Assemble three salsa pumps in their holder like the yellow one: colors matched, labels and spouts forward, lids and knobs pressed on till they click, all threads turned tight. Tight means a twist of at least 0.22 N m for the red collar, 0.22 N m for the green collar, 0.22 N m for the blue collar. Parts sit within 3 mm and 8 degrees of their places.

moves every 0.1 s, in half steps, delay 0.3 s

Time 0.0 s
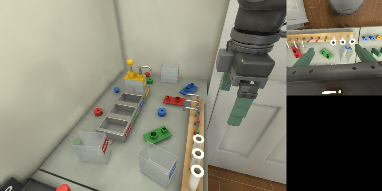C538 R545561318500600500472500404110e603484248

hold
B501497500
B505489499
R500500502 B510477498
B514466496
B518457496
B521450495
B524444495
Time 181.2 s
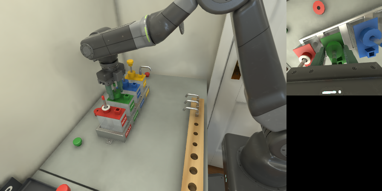C538 R464598383500600500556500583047e538503340

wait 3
R502500500500546500500
R502500500500592500500
R502500498500610500500
R502500498500610500500
R502500500500610500500
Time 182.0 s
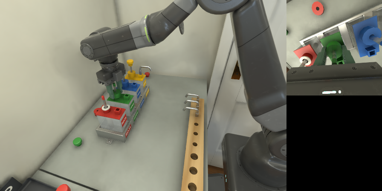C538 R464598383500600500573500568040e538504341

R502500500500612500500
R502500500500612500500
R504500499500612498500
R504500499500612498500
R504500499500610500500
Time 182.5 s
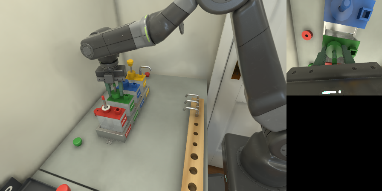C538 R464598383500600500593500463040e538503341

R504500499500610500500
R504500499500612498500
R504500499498612498500
R504500499498610498500
R504500499500610498500
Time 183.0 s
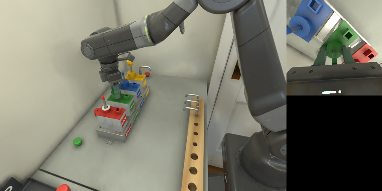C538 R464598383499600500526500404040e538503340

R504500499500612498500
R504500499500612500500
R504500499500612500500
R504500499498610500500
R502500498498610500500
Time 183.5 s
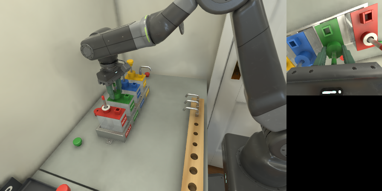C538 R464598383500600500424500435040e538503340

R502500498500612498500
R502500498500612498500
R502500498500612500500
R502500500500610500500
R502500500500610500500
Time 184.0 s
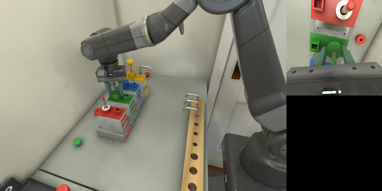C538 R464599383500600500405500532040e538504340

R502500500500612500500
R502500498500612500500
R502500498500604500510
R502500498500566500509
hold
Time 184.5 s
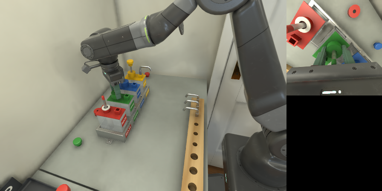C538 R464599383500600500468500595040e538504341

hold
R502500500500500500500
hold
hold
hold
